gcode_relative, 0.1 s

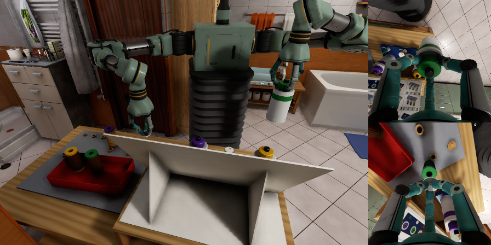R 435 -352 188, 0 0 -100, -26 96 0, 10, tips 0 -11 146, 12 7 146, -12 7 146. L 388 183 353, -1 0 -100, -38 93 0, 38, tips 0 25 144, 22 -13 145, -26 -14 145. Base. Camera 1042 -192 626, -83 0 -55, 1 100 -2

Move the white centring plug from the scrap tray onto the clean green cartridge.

T1 G91 G1 X0.5 Y-1.3 Z-4.0 A0.0 B0.0 C0.0 S0.0
T2 G91 G1 X0.0 Y0.0 Z0.0 A0.0 B0.0 C0.0 S22.9
